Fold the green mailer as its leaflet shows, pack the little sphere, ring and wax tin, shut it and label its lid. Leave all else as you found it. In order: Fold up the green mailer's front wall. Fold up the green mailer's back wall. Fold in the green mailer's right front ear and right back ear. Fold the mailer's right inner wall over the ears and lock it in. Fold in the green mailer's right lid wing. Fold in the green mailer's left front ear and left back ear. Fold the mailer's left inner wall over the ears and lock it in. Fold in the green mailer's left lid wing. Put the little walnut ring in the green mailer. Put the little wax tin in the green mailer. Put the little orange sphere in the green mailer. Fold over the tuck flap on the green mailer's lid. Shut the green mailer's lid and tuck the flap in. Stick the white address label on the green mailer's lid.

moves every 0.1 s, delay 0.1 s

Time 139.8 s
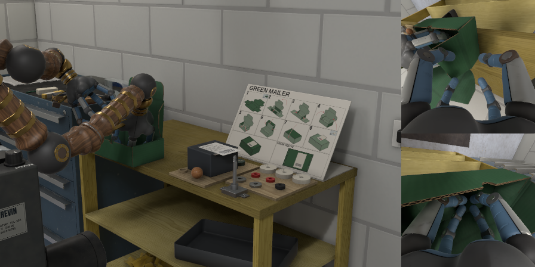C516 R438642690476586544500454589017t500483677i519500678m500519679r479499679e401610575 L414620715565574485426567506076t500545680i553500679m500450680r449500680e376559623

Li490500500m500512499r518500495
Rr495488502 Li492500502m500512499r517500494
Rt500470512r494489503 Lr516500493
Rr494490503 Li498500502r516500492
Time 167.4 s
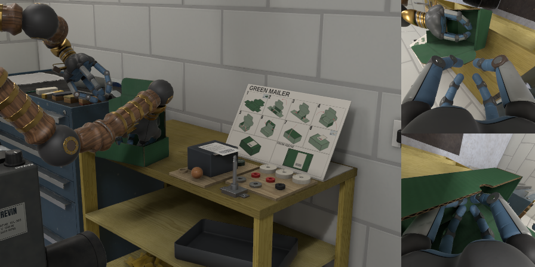C516 R439642690458579544486446583016t500483677i520500678m500519679r480500679e407606577 L409600727564569467424551460040t500529679i530500679m500470679r471500679e380531650

hold
hold
L499502501
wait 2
L500501500
L501502499t500497500i497500500m500503500r503500500
L508507495502500499500t500495500i495500500m500505500r506500500e502492496
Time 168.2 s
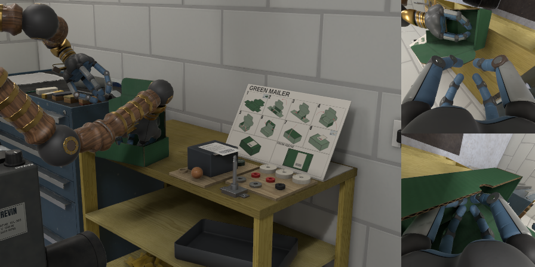C516 R439642690458579544486446583016t500483677i520500678m500519679r480500679e407606577 L408601728564569467424552460040t500529679i530500679m500470679r471500679e380532650

L516514491503500498500t500495500i495500500m500506500e503488493
Rr499499500 L521517489501498499500t500496498i494500497m500506497r506500497e503492490
L522518489499496501500t500489495i484500492m500516492r516500492e503497487
L518518490498493502500t500499500i499500500m500501500r501500500e503498486
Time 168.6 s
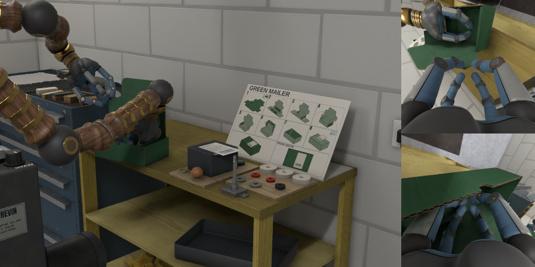C516 R439642690458579544486446583016t500483677i520500678m500519679r480500679e407606577 L415605724566568469426554460029t500524679i524500679m500476679r476500679e381529647

Rr499500501 L513515491496490502500t500502502r496500503
L507511492493485502500i508500505
Rt500464511 L503508494491480501500i504500502
L500504493491477500500i501500501r499500500
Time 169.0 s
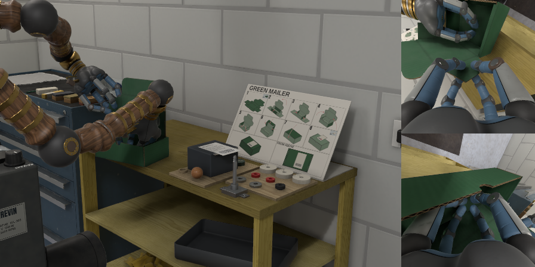C516 R439642690458579544486446583016t500483677i520500678m500519679r480500679e407606577 L421611721568568475431548446025t500523679i523500678m500478678r478500679e382528641

L498503492493475500500e504487469
Rt500465512r499499501e499499500 L496503490495473499500
L496503488497472498500
Rt500489506i497500498m500497498r504500498 L498502488498472498500i499499499r500503500
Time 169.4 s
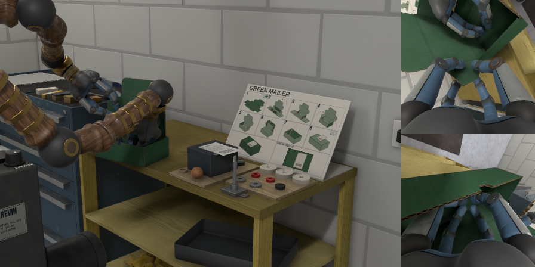C516 R439642691458579544486446583017t500483676i520500678m500519679r480500679e407606577 L420612718575566494458541419027t500523679i524501679m500477678r476498679e383522629

Rt500499501i492500496m500492496r508500495 L499504488497473498500
R497514499t500502500i489500495m500489495r511499494 L501503488497473497500i499498499r501505500
Rt500500501i490500495m500490495r509498495 L501503487497473497500e494476458
Rt500498502i492500496m500492495r507498497 L502502485497473496500i499497500r501506500e492475459
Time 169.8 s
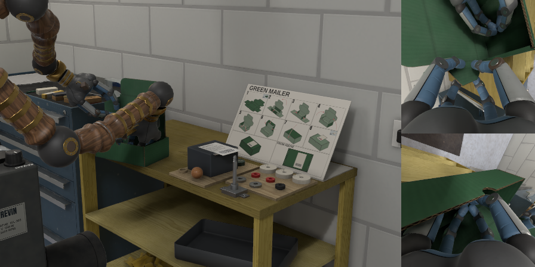C516 R439643690458579544486447583004t500490672i514500675m500513676r488502675e407606577 L420613714574563523496538408027t500523679i524501679m500477679r476497679e383514611

Ri494500497m500494497r505498498 L503501483498474495500r501507500e489482457
Rt500496503i495500497m499495497r504498498 L507501482502479497500e487491454
Rt500495504i497499498m499496498r503498499 L511502482505484501500
Rt500494504m499497498r501498499 L515502484506487503500
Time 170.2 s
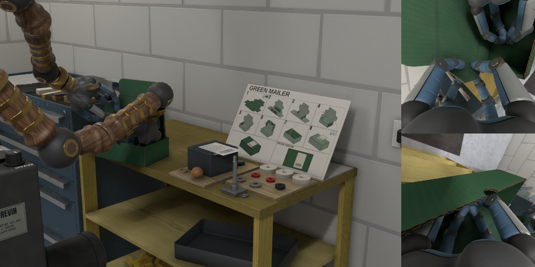C516 R439644690458579544486446583001t500491672i513501675m501512675r489502674e406607577 L421613708565560547531536412027t500523679i524499679m500477679r476500679e378508593

Ri498499499m499498499r501498500 L516503486505488503500i500501500
Rt500493504i499499499m499499499r500498500 L516503491503491502500r501504499
Rt500493505i499499500r499498501 L514503495501494501500r502503499
L507502496501499501500m502503499
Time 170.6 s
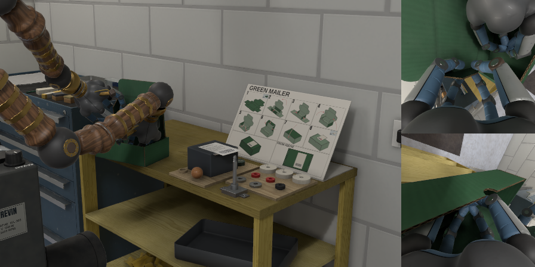C516 R439644690458579544486446583002t500491672i513501675m501513676r489502674e406607577 L427614703552559562545543421030t500523679i523499679m498474680r476502679e373510579

Rm499498499r500498500 L497499496501505501500m503505498r501500499
L484495495500514503500r500499500
Rm499499500r499498501 L472491494500521505500m504505498r500497500e505483515
Rt500492505i500499500m499500500r498498502 L467490498500524506500m503504498r499497500e508486521
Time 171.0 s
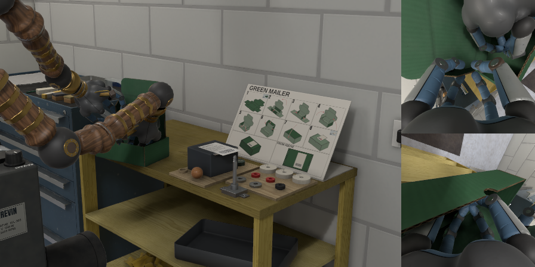C516 R439644690458579544486446583002t500491672i514501676m501514676r488502674e406607577 L425613701555560559538545419029t500523679i523500679m499475679r477503678e373509578

Rt500491505i501499500m499501500r497498502 L468490504501525506500e511494529
Ri502499501m499501501r496498502 L468489511501527507500r499499500
Rt500491506m499502501r496498503 L469488515501527508500m499500501
Rm499501501 L479493511500518505500m498498501
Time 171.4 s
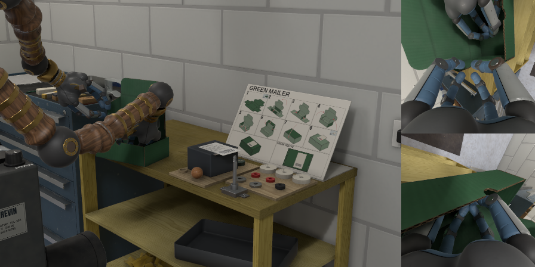C516 R439644690458579544486446583004t500491672i515501676m501515676r488502674e406606577 L412608701566565537502548412025t500523679i523500679m502478678r477500678e377506588

Rt500491505m499499500r497498502 L492498505
Rt500491505m499500500r496498502
Rt500490506r495497503
Ri501500501m500501500
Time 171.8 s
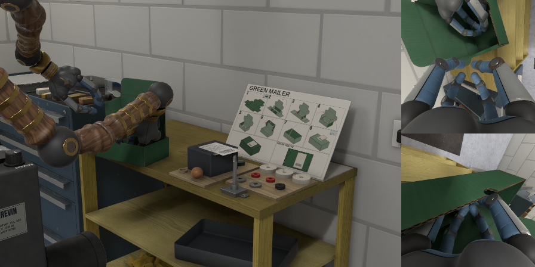C516 R439644690458579544486446583005t500491672i516500677m500516677r488503675e406606577 L407606703568568527486548413027t500523679i523500679m500477679r476500678e379508596

Ri502500501r494497503
Rm500501501 L498501501
Rm500501501
Rm500501501r494497504 L498501501
Rt500489506
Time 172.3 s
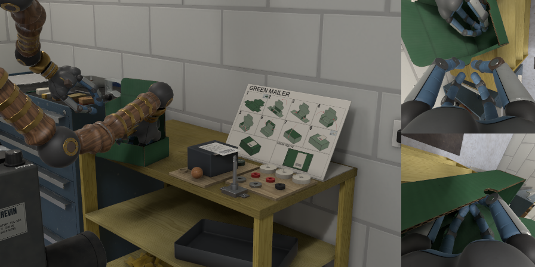C516 R439644690458579544486446583007t500492672i518500678m500518678r488503675e406606577 L407606703568568527486548413027t500523679i523500679m500477679r476500678e379508596

Ri501500500m500501500
hold
Le500502499
Le499515491
Rt500491506i498500500m500498499r495498503 Le498524487
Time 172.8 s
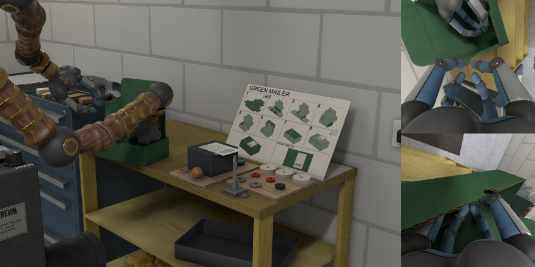C516 R439644690458579544486446583008t500491672i518500678m500518678r488502675e406606577 L407606704568568527486548413027t500523679i523500679m500477679r476500678e379509596

Ri497500499r496498502 Le498529486
Rm500497499 Le496531487
Ri499500500m500499500 Le495531488
Rt500490506i501500500r495497503 Le495529489
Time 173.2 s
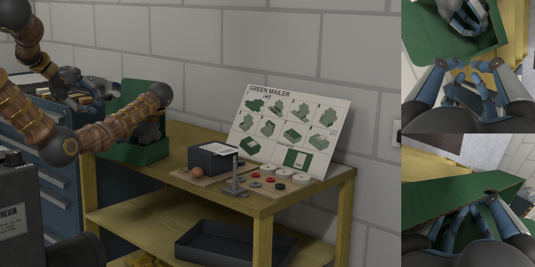C516 R439644690458579544486446583005t500492672i516500677m500517677r488503674e406606577 L407606703568568526486548413027t500523679i523500679m500477679r476500678e378521590

Rt500489506m500501500 Le494530490
Rr494497503 Le493531490
Rm500501500 Le492531492
Ri501500501r494497504 Le491533494
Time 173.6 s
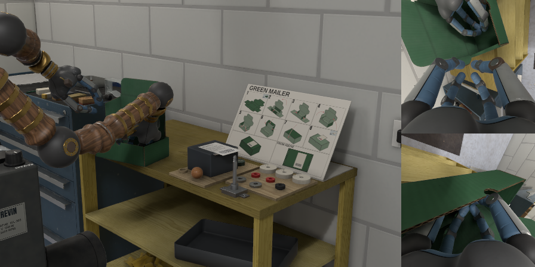C516 R439644690458579544486446583006t500492672i517500677m500517678r488503675e406606577 L407606703568568527486548413027t500523679i523500679m500477679r476500678e375535585

Le490533495
Rt500490506i499500500m500499500r495497503 Le490531496
Ri499500500 Le490530498
Rt500490506m499500500 Le489530499
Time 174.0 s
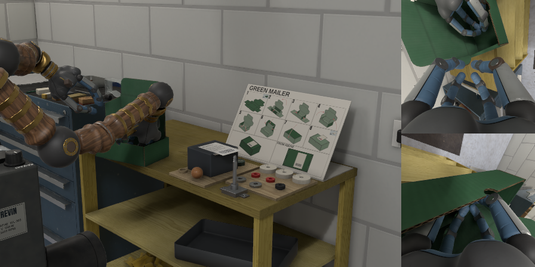C516 R439644690458579544486446583006t500491672i517500678m500517678r488503675e406606577 L407606703568568527486548413027t500523679i523500679m500477679r476500678e370549582

Ri501500500m500501500r494497503 Le488531500
Rt500489506 Le487531501
Le486531503
Le486530504
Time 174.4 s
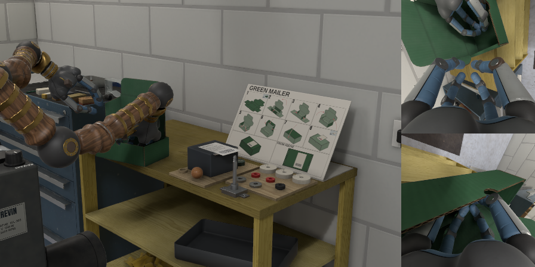C516 R439644690458579544486446583007t500491672i518500678m500518678r488503675e406606577 L407606703568568527486548413027t500523679i523500679m500477679r476500678e365563581

Rt500490506i499500500m500499500r495497503 Le486529505
Rt500491505i498500499m500497499r497497502 Le485529507
Ri497500499 Le484529508
Le484528509
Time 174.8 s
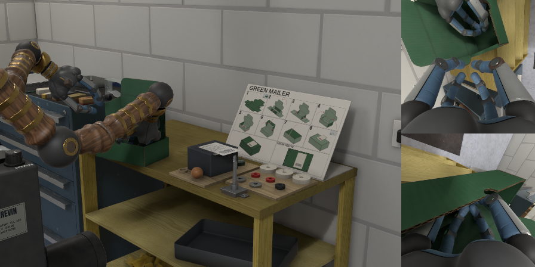C516 R439644690458579544486446583005t500492672i517500678m500517677r488503674e406606577 L407606704568568527486548413027t500523679i523500679m500477679r476500678e358576582

Rt500491506i499500500m500499500 Le484527510
Le484526511
Rr496497503 Le483525513
Rt500490506i501500500m500501500 Le483525514
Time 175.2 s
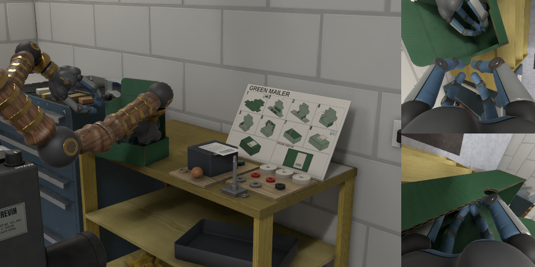C516 R439644690458579544486446583005t500492672i516500677m500516678r488503674e406606577 L407606703568568527486548413027t500523679i523500679m500477679r476500678e350589585

Rr495497503 Le483524514
Ri502500500 Le483522515
Rt500489506m500501500r494497503 Le482521516
Ri501500501 Le482521517
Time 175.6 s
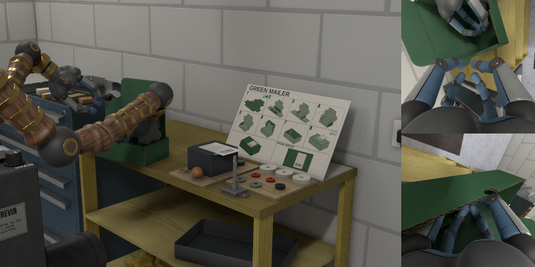C516 R439644690458579544486446583006t500492672i517500677m500517678r488503675e406606577 L407606703568568527486548413027t500523679i523500679m500477679r476500678e341600591

Ri501500501m500501501 Le483520518
Rt500490506i499500500r495497503 Le483518519
Rm500499500 Le483517519
Rm500499499 Le483515519
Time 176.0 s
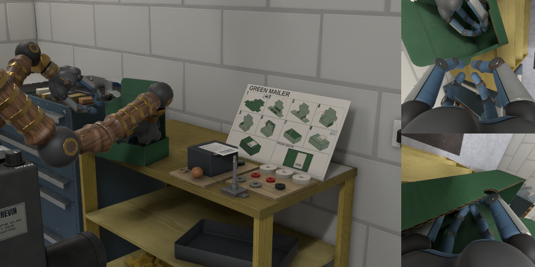C516 R439644690458579544486446583007t500492672i518500678m500518678r488503674e406606577 L407606703568568527486548413027t500523679i523500679m500477679r476500678e332609598

Le484514520
Rt500489506i501500500m500501500 Le484513520
Rr494497504 L498501500t500501500i501500500m500499500r499500500e485512520
R499501500496501498500 L491500502t500507500i507500500m500493500r493500500e484512520
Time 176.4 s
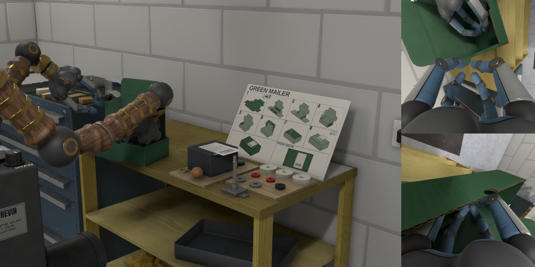C516 R439644690458579544486446583006t500492672i517500678m500517678r488503675e406606577 L407606704568568527486548413027t500523679i523500679m500477679r476500678e323616606

R502492501492501494500t500490506i499500500m500499500r495497503 L480498504t500512500i512500500m500488500r488500500e485510517
R504485500493501492500t500493505i498500499m500498499r497498502 L476498503500501500500t500515500i515500500m500485500r485500500
R504482497496501493500t500494504i502500501m500502501r496499502 L479499497501502500500
R504480493498501494500 L483501489503505502500
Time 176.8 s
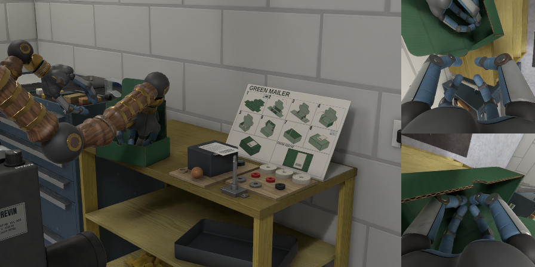C516 R440640690466586538483455588015t500483678i517500678m500517677r483500677e408604579 L399605705568568526486548413053t500537679i535500679m500464679r464500678e315621612

R503480490500500495500 L485502485505508504500
R503478487501500495500 L486503482507513507500
R503474485501501495500 L487504480510517509500
R504473483500501494500 L489505479512520511500
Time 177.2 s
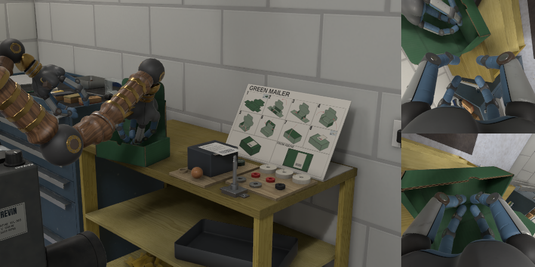C516 R442630686473588538480456588019t500480679i519500679m500519679r481500679e408605577 L393605698566571523469554422060t500540679i540500679m500460679r460500678e305625616

R506475480500501493500 L490506477513522512500
R509480477500501494500 L493507476514522513500
R512485475499501495500 L495507476515520514500
R514489474499501496500 L499508477515517513500
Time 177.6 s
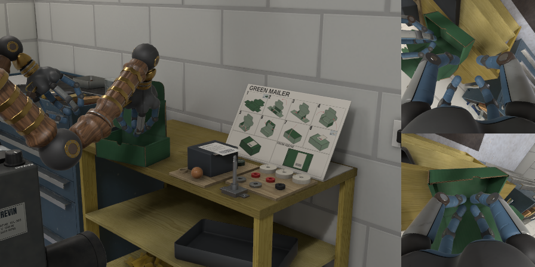C516 R446619677483590539478458588019t500480679i520500679m500520679r481500679e408607573 L390608688559579519437559449060t500540679i540500679m500460679r460500678e299627621

R515491473499501496500 L501509479515515512500
R515493475498501496500 L505512480515510511500
R515494479497501496500 L509514480515505510500
R515495483495503497500 L514523479518502510500
